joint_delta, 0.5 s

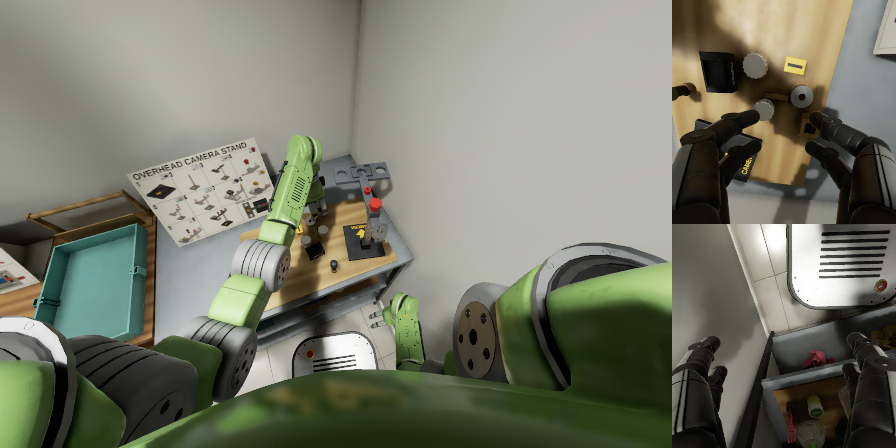R joints 21 -23 0 81 161 69 50, 216 -249 647, 0 0 -100, 0 100 0, 126, tips 18 -74 147, 18 74 147, -18 74 147, -18 -74 147. L joints -21 18 48 38 133 132 -7, 569 11 1004, -1 -1 -100, 94 35 -2, 50, tips 18 33 146, 18 -33 147, -18 -33 147, -18 32 146. Torso joints 828. Base. Head -7 59. Camera 100 -10 1659, 51 -7 -86, -13 -99 0

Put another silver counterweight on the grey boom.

R501500500500500499499500t500500500i500500500m500500500r500500500 L530574342496584351643499t500501500i500500500m500501499r500500500 B500500500
